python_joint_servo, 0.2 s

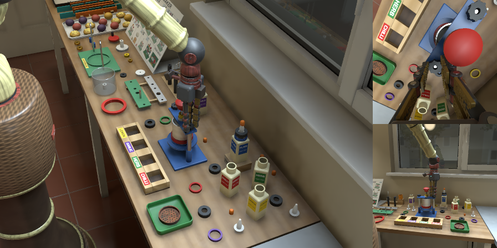R joints 11 31 30 74 0 45 26, 678 -125 1034, 0 0 -100, 60 80 0, 26. Torso joints 378. Base. Camera 516 -1274 2001, 10 76 -64, 99 -12 1
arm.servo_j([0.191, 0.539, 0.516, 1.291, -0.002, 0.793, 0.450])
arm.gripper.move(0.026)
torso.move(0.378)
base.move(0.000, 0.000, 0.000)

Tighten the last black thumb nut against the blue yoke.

arm.servo_j([0.192, 0.538, 0.516, 1.291, 0.003, 0.791, 0.445])
arm.gripper.move(0.018)
